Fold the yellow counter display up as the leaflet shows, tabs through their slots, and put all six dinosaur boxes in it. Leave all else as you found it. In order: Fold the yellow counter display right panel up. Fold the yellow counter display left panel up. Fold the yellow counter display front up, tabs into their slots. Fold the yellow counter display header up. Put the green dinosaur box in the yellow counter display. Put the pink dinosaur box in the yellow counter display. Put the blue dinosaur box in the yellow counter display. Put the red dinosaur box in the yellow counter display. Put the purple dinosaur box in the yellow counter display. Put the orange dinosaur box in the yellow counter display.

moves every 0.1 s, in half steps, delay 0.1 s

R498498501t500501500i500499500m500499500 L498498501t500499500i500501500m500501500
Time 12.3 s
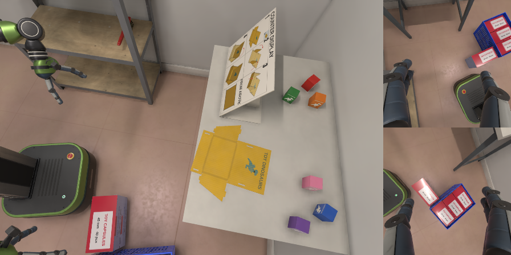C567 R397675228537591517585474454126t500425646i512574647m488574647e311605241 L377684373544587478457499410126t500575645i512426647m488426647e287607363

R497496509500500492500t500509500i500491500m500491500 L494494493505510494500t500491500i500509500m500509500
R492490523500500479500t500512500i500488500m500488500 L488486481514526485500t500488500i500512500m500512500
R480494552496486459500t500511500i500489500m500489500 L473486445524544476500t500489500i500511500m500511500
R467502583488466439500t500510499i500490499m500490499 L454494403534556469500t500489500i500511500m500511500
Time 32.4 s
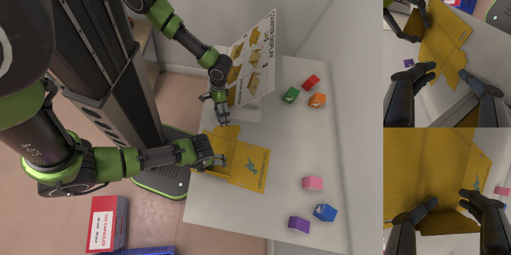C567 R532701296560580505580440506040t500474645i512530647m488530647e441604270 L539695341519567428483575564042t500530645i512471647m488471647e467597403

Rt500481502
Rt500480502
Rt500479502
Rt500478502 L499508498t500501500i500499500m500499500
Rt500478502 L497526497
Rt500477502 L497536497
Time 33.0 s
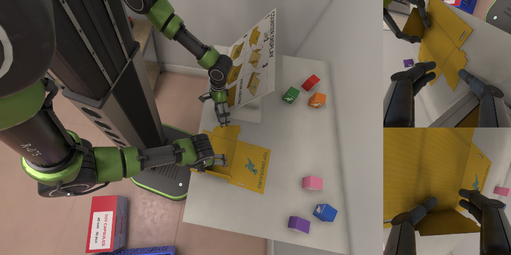C567 R532701296560580505579440506041t500472645i512530647m488530647e441604270 L539695341519567428483575564043t500531645i512471647m488471647e467597403

Rt500477502 L498532499i500499500m500499500
Rt500476502 L499520496
Rt500475502 L500508492
L500502485
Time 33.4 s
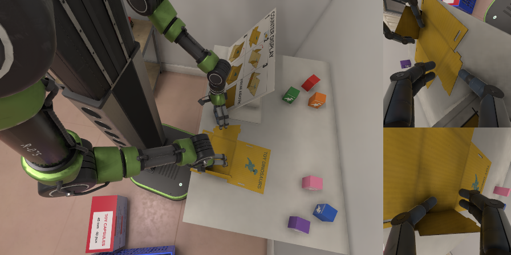C567 R532701296560580505579440506042t500471645i512530647m488530647e441604270 L539700340520567428483575564043t500530645i512470647m488470647e470599403

Rt500474502 L500500479t500502501
Rt500474501 L502500479t500503501
hold
Rt500473501 L502498487
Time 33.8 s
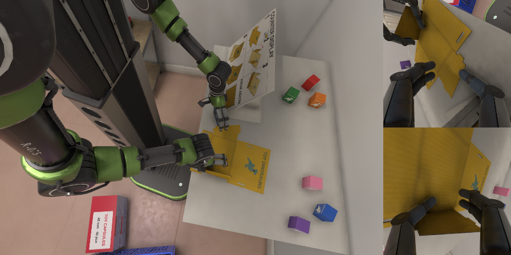C567 R532701296560580504579440507043t500471645i512530647m488530647e441603270 L539700339519567429483574565045t500532645i512470647m488470647e472599405

L501494489
Rt500473501 L500484487
Rt500472501 L500474485
L499466482t500496500
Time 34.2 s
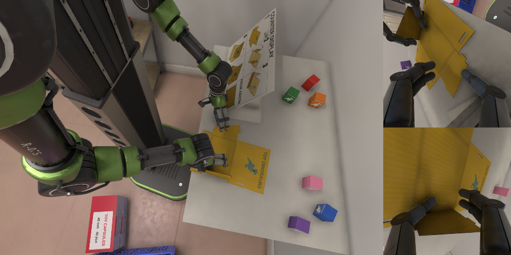C567 R532701296560580504579440507043t500470645i512530647m488530647e441604270 L539698338519568429483574566050t500537646i512470647m488470647e472599406

L496462478t500493500
Rt500471500 L493462471t500490499
L492466465t500488499
Rt500471500 L491476463t500487499
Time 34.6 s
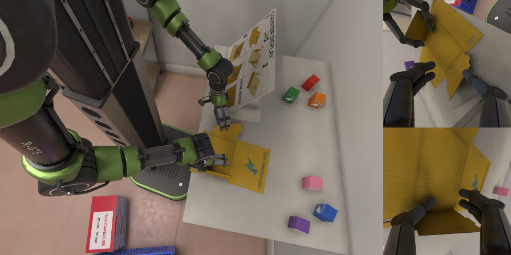C567 R532700296560580504579440507044t500469645i512530647m488530647e441603270 L538691335520568429484573566049t500536646i512470647m488470647e473597411

Lt500489499
Rt500471500 L502496480t500494499
hold
Lt500501500
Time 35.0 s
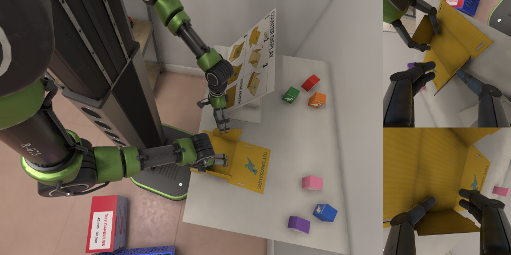C567 R532700296560580505579439506044t500469645i512530647m488530647e441604270 L537690331519567428483574565039t500526644i512470647m488470647e475598412

hold
L499498502t500503501
Rt500470500 L498496515t500504501
L497494530t500504501
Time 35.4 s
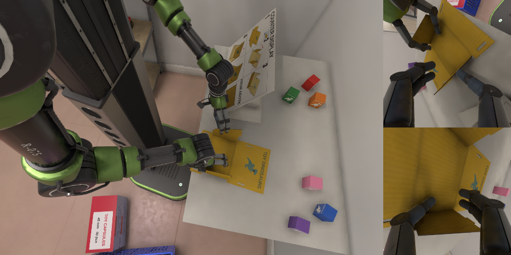C567 R532700296560580505579439506044t500469645i512530647m488530647e441604270 L537689332519567428483575564040t500527645i512470647m488470647e475598412

L502514541t500504501
L507538544t500503500
L510556534t500501500
L510556520500498500500
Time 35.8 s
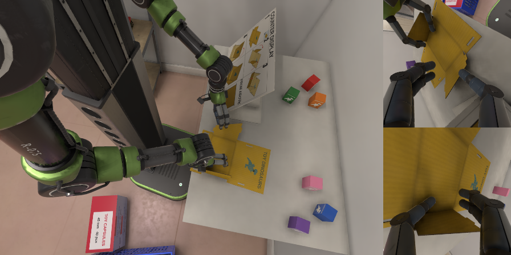C567 R532700296560580505579439506044t500469645i512530647m488530647e441604270 L538693338519566428483575564045t500532646i512470647m488470647e469597408

L506540498
L500520479
L497506468
Rt500469500 L495498464
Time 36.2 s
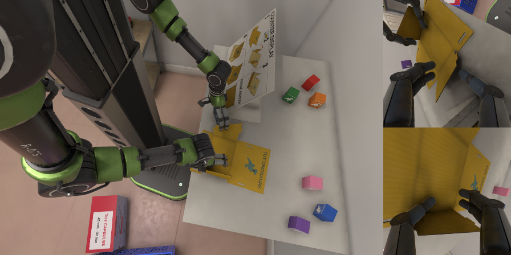C567 R532700296560580505579439506044t500469645i512530647m488530647e441604270 L538699338520566428483575564045t500532646i512470647m488470647e471599405

L495486468
L494474473
L490466467
L487464458
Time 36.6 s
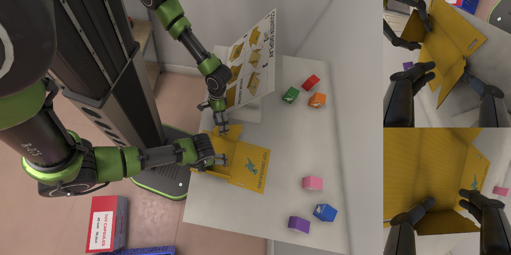C567 R532700296560580505579439506045t500469646i512530647m488530647e441604270 L537697332520567428482574564045t500532646i512470647m488470647e476599409

Rt500469499 L484472448
L483484443
L483500443
L484514446
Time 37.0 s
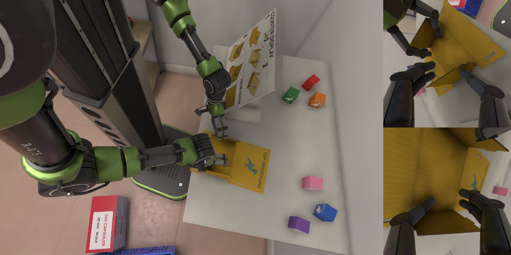C567 R533700296560580504579439507045t500468645i512530647m488530647e441604270 L534693323520567428483574564046t500532646i512470647m488470647e485600414

L487522458t500498499
L491526469
L494524481
L497520489
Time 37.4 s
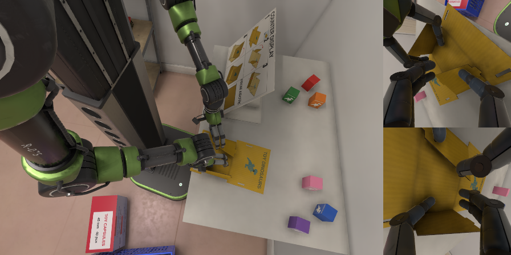C567 R533700296560580505579439506045t500468645i512530647m488530647e441604270 L533696317520567428483575564044t500530645i512470647m488470647e490602412

hold
Rt500470500 L498506499t500501501
Lt500502501
hold
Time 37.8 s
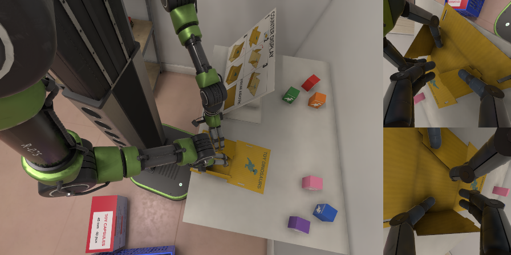C567 R533700296560580505579439506045t500468645i512530647m488530647e441604270 L532698316520567428483575564043t500530645i512470647m488470647e492603410

hold
L500502500
Rt500471500 Lt500503501
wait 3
Lt500504500
Lt500505500
hold
L501500502
L502490508t500505501
L505476515
L509468529
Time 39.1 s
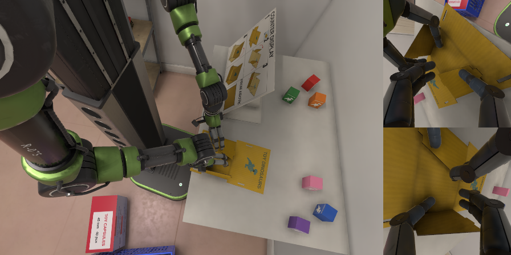C567 R533700296560580505579439506045t500468645i512530647m488530647e441604270 L533697316520567428482574564047t500533646i512470647m488470647e491602411

L513468542
L516478554
Rt500472500 L519488557t500499500
L515496542t500497500
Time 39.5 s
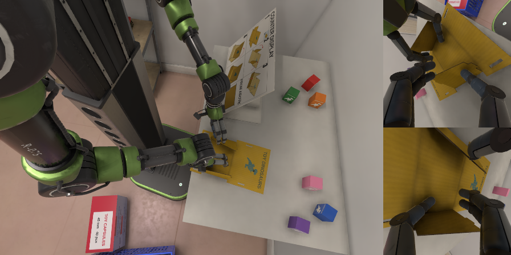C567 R533700296560580505579439506045t500468645i512530647m488530647e441604270 L534693322520567428482574564048t500535646i512470647m488470647e485600414

L506498521500500500500
hold
L501500502
hold
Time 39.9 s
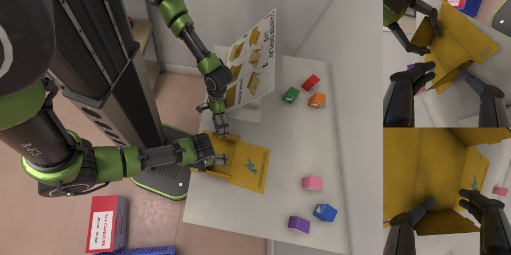C567 R533700296560580505579439506045t500468645i512530647m488530647e441604270 L536692328519567428482575564046t500533646i512470647m488470647e479599413

hold
hold
hold
R494510500t500493501i500498500m500498500
R496504499t500504499i500495499m500495499 L498498501500498500500
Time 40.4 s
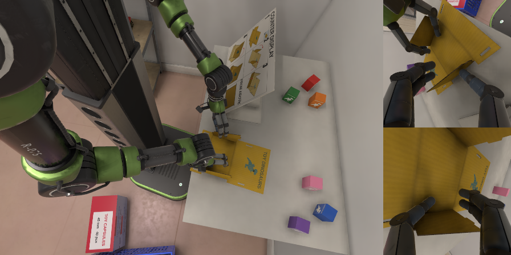C567 R533700296560580505579439506045t500468645i512530647m488530647e441604270 L536692328520567428482574564046t500532646i512470647m488470647e479599413

R498492499t500510498i500491498m500491498 L491490511502486501500
R504476501t500500501i500500501m500500501 L481482527505472503500
R516468512t500498501i500503501m500503501 L462484547507460504500
R525470526 L446490562507452504500
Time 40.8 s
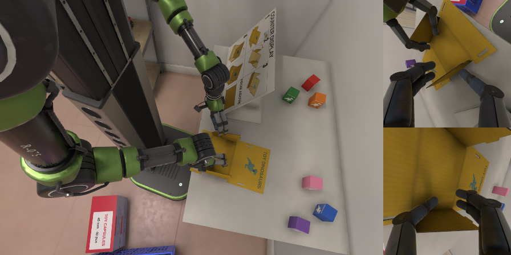C567 R533698296560580505580440506035t500473645i512526646m488526646e441603270 L534690330526568432475573564046t500532646i512470647m488470647e479598417

R537478539495480506500 L441496555507450502500
R547488546489452514500 L450500536504450501500
R548496540487428519500 L458504515502448501500
R538500530487414521500 L459506502500444500500
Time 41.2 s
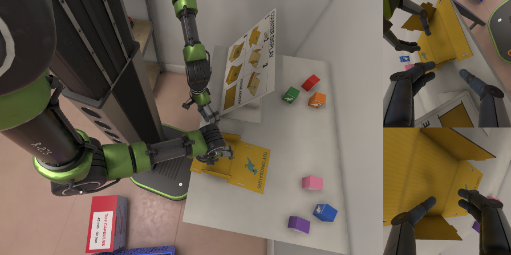C567 R540695304553583513579445527042t500470646i512529647m488529647e450606273 L525689339545571446454570555046t500532646i512470647m488470647e501593433

R529500520489408520500 L456510465499438498500
R524500518492404515500 L449516415496430495500
R522504516499402511500 L454520397496432493500
R516510512504400507500 L468524414496440493500
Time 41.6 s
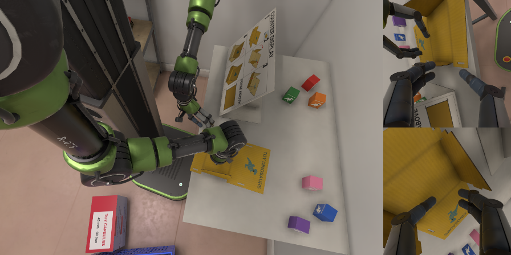C567 R544695308534589531561454565042t500470646i512529647m488529647e458607276 L519692332562570463440572536046t500532646i512470647m488470647e516598423

R511522507505420503500 L485520450496460495500
R505534503502452501500 L496512478499478496500
R500538500500480500500
R497534497 L500502500500498500500
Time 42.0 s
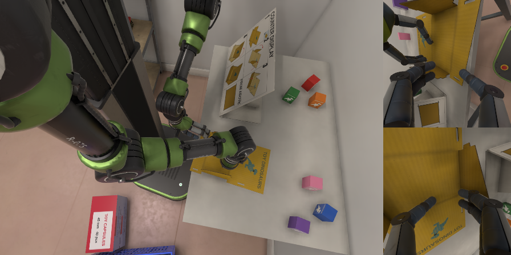C567 R546700309516588544529453583042t500470646i512529647m488529647e466608279 L516694323571567478437575520046t500532646i512470647m488470647e513605404

R496524495
hold
Rt500496501
Rt500493502
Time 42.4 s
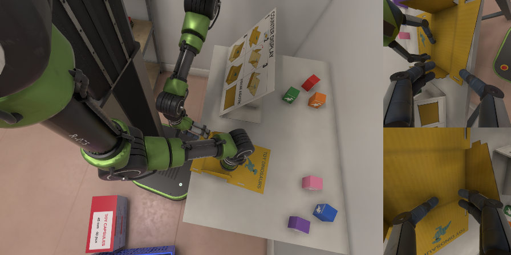C567 R546702308516589544529453584036t500475644i512529647m488529647e467608279 L516695323571567478436575520046t500532646i512470647m488470647e513605404

Rt500492502
Rt500490503
Rt500489503 L501504502
Rt500488503 L501520502
Rt500487503 L503534503
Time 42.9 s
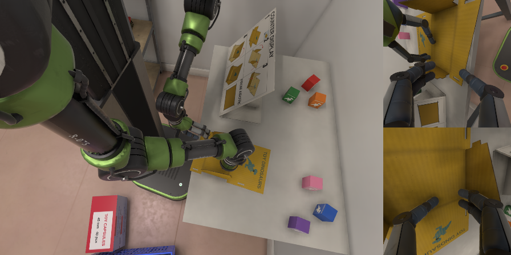C567 R546702308516589544529454584037t500475644i512529647m488529647e467608279 L516695323571567478436574520046t500532646i512470647m488470647e512605404

Rt500487503 L502534501
Rt500486503 L502524499
Rt500485503 L503512497
Rt500484503 L510506497
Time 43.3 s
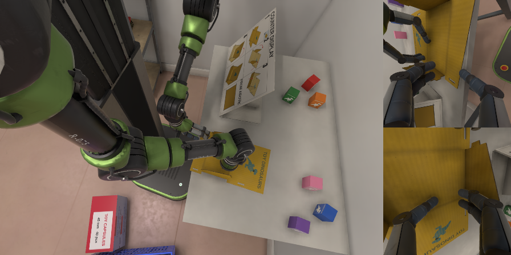C567 R546702308516589544529454584037t500474645i512529647m488529647e467608279 L517700323571567478437575520044t500531646i512470647m488470647e512606402

Rt500483503 L516502497t500502500
L520500496t500503500
Rt500482502
Rt500482502 L511498497t500502500
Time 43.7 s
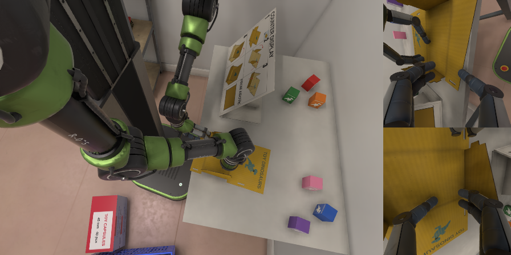C567 R546702308516589544529454584039t500473645i512529647m488529647e467608279 L518700323571567478436574520045t500531645i512470647m488470647e511605403

R496512499t500482502 L510494497
Rt500481502 L510488497
L510478497
Rt500480502 L511470497
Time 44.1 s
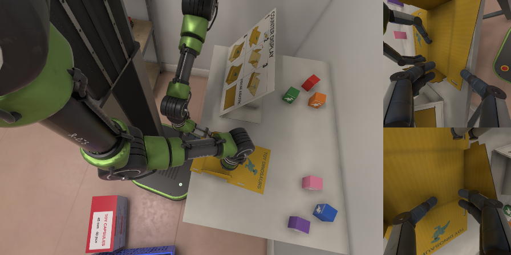C567 R546702308516589544529454584039t500473645i512529647m488529647e467608279 L519699323571567478436574520048t500535645i512470647m488470647e511605403

L517464495t500495500
L525464492t500494500
Rt500479502 L531468491t500494500
Rt500479501 L529474491t500498500
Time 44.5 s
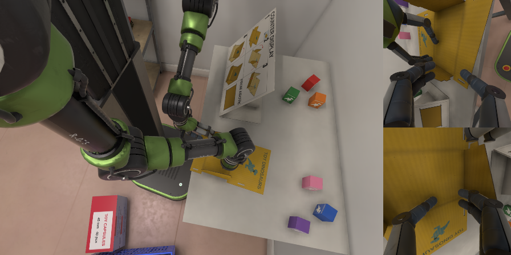C567 R546702308516589544529454584040t500472645i512529647m488529647e467608279 L522693322571567478436574520045t500532646i512470647m488470647e510605406

L519484492
Rt500478501 L509492495t500501500
hold
hold
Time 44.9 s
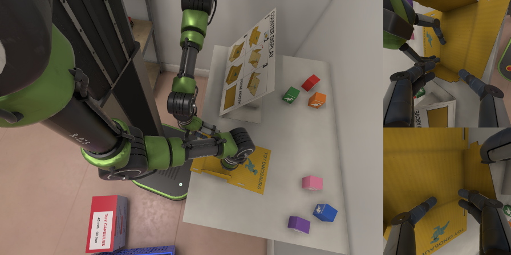C567 R546702309516589544529453584041t500471645i512529647m488529647e467608279 L525690321571567478436574520044t500531646i512470647m488470647e509605407

Rt500478502
hold
hold
Rt500477502 L499500496
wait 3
L488500502
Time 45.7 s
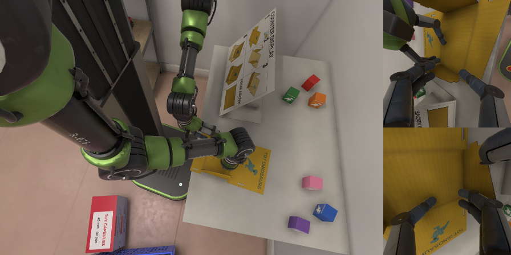C567 R546701309516588544529453584041t500471645i512529647m488529647e467608279 L525690321571567478436575520045t500532646i512470647m488470647e509605407

Rt500477502 L476500505
L466500510
L460502512500502500500
Rt500476502 L464516511
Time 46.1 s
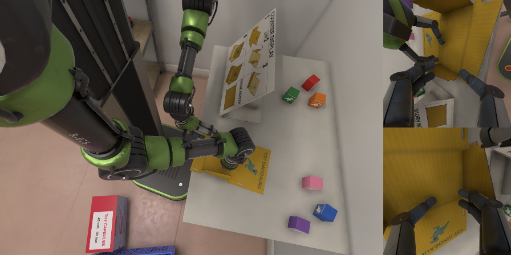C567 R546701309516588544529453584041t500471645i512529647m488529647e467608279 L522690322571567478437575520045t500532646i512470647m488470647e511605407

L473530508
L485530505
hold
L498506499
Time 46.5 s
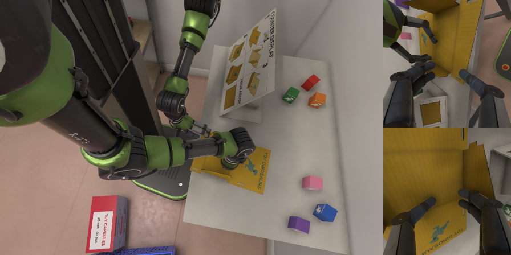C567 R546701309516588544529453584042t500470645i512529647m488529647e467608279 L517694324571566477437575520045t500532646i512470647m488470647e513605405

hold
hold
L501518498
L503534497
L503536497
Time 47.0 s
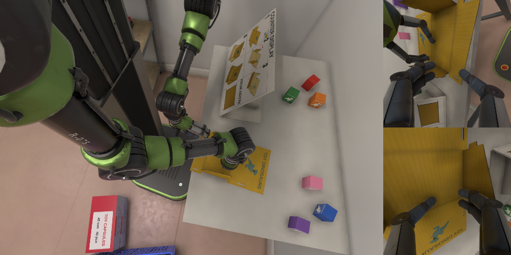C567 R546701309516588544529453584042t500470646i512529647m488529647e467608279 L516695324571567477437575520045t500532646i512470647m488470647e513605405

L503526497
L505512496
L507506496
L515502495
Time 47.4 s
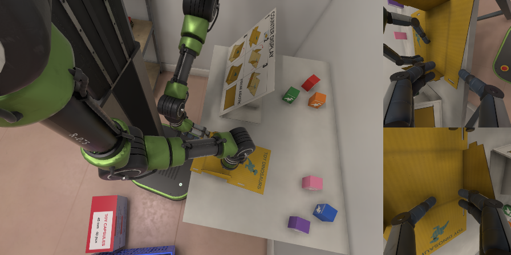C567 R546701309516588544529453584042t500470646i512529647m488529647e467608279 L517700323571566477437575520044t500530645i512470647m488470647e512606402

L521502494
L519500494t500503501
L513498496
L511496497
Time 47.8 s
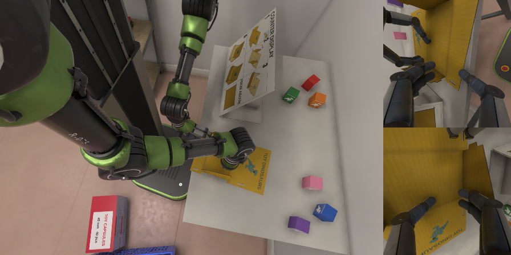C567 R546701309516588544529453584042t500470646i512529647m488529647e467608279 L519700323570567477436574520045t500531645i512470647m488470647e511605403

Rt500477501 L510490497
L511482497
L513472496t500497500
L519466492t500495499
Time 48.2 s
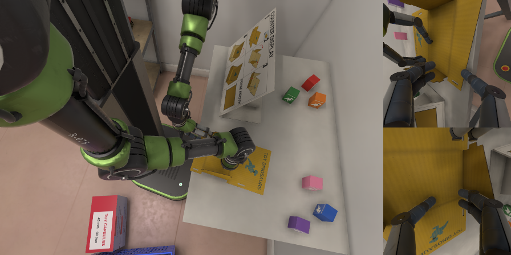C567 R546701309516588544529453584042t500470646i512529647m488529647e467608279 L520698323570567477436574521050t500537646i512470647m488470647e511605404

L524466491t500492499
L530470489t500490499
Rt500478501 L532476488t500488499
Rt500479501 L526484490t500487499
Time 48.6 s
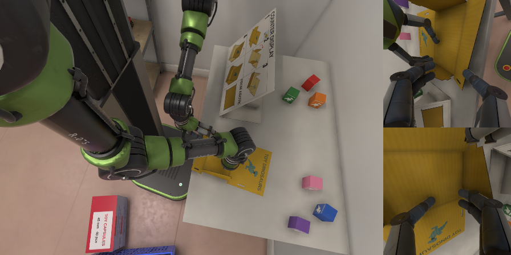C567 R547701308517589543528454584044t500468646i512529647m488529647e467608279 L522693322570568477435573521052t500539646i512470647m488470647e510605407

Rt500480501 Lt500488499
Rt500481501 Lt500492499
hold
Rt500482501 Lt500500501
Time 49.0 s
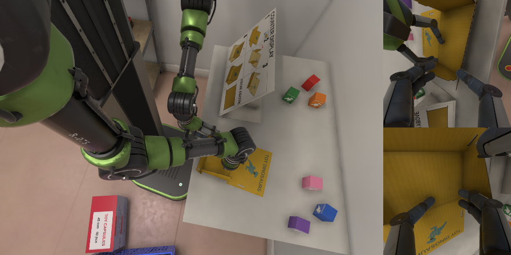C567 R547701308517589543528454584044t500468646i512529647m488529647e467608279 L525690321570568477436574521039t500525644i512470647m488470647e509604407

Lt500503501
Lt500506501
Rt500483502 Lt500506501
hold
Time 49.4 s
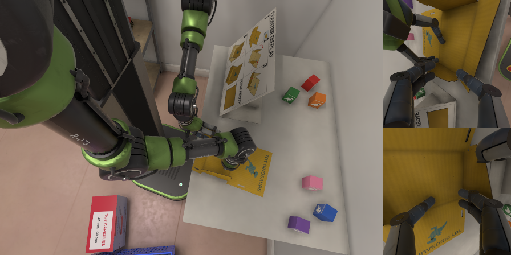C567 R547701308516589543528454584044t500468646i512529647m488529647e467608279 L526691321571567477437574521041t500528645i512470647m488470647e509605407

hold
Rt500483502 Lt500501500
Rt500483502
Rt500484502
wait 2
L485492505500504500500
Rt500484502 L471488509500506500500
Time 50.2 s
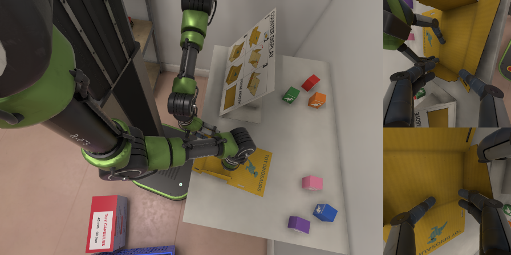C567 R547701308516589543528454584043t500469646i512529647m488529647e467608279 L526691321571567477437575521045t500531646i512470647m488470647e509605407

L460508514500506500500
L461536516
Rt500485502 L468554512
L483554505
